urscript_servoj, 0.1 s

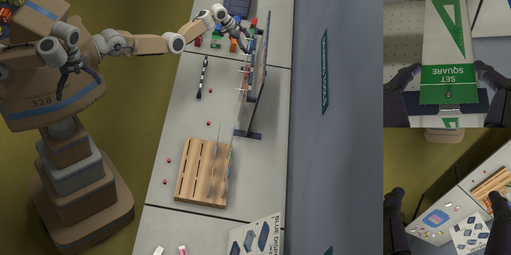R joints 156 -18 -124 50 63 107 -152, 253 49 537, 9 0 -100, 0 100 0, 126, tips 0 -74 146, 0 74 147. L joints 20 63 101 45 -24 -76 -121, 143 939 229, 47 52 -71, -74 67 1, 77, tips 0 48 146, 0 -46 147. Torso joints 577. Base. Camera 1239 -230 1729, -45 36 -82, 54 84 7
servoj([2.7194, -0.3147, -2.1691, 0.8794, 1.0943, 1.8696, -2.6552]) # right
rq_move(0) # right
set_thumb([0.000, -0.074, 0.146]) # right
set_index([0.000, 0.074, 0.147]) # right
servoj([0.3549, 1.0973, 1.7698, 0.7871, -0.4259, -1.3210, -2.1168]) # left
rq_move(99) # left
set_thumb([0.000, 0.048, 0.146]) # left
set_index([0.000, -0.046, 0.147]) # left
set_torso([0.577])
set_base([0.000, 0.000, 0.0000])

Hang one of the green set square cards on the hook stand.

rq_move(91) # left
set_thumb([0.000, 0.051, 0.146]) # left
set_index([0.000, -0.049, 0.147]) # left
